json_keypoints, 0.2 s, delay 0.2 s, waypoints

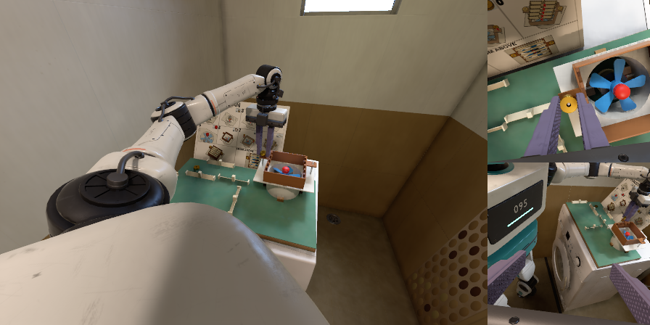R 334 -119 442, -26 77 -58, 92 38 8, 128. L 447 570 160, 0 0 -100, 60 -80 0, 24. Base. Head 63 36. Camera 110 77 537, 37 72 -58, 89 -46 0
{"right": {"points": [365.2, -211.2, 512.1, 265.7, -146.7, 435.8, 402.3, -91.0, 448.3]}, "left": {"points": [446.8, 570.7, 280.2, 460.5, 552.9, 160.3, 434.1, 588.1, 160.1]}, "base": [0.0, 0.0, 0.000], "head": [1.095, 0.624]}

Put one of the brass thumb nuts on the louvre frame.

{"right": {"points": [365.8, -210.8, 512.0, 266.3, -146.3, 435.8, 402.9, -90.7, 448.2]}, "left": {"points": [447.4, 570.5, 277.5, 451.1, 560.6, 157.5, 444.4, 579.6, 157.4]}, "base": [-0.2, 0.0, 0.001]}
